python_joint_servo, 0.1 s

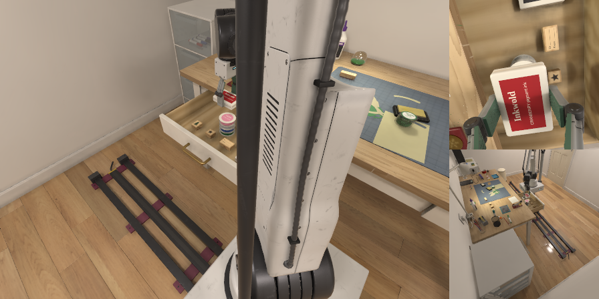R joints 40 15 124 0 90 -40, 461 -361 159, 0 0 -100, 1 100 0, 63. Torso joints 79. Base. Camera 32 141 606, 45 -50 -74, -75 -66 0
arm.servo_j([0.698, 0.269, 2.157, 0.002, 1.573, -0.690])
arm.gripper.move(0.063)
torso.move(0.079)
base.move(0.000, 0.000, 0.000)

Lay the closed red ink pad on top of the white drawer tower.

arm.servo_j([0.698, 0.266, 2.151, 0.002, 1.573, -0.690])
arm.gripper.move(0.059)
torso.move(0.082)
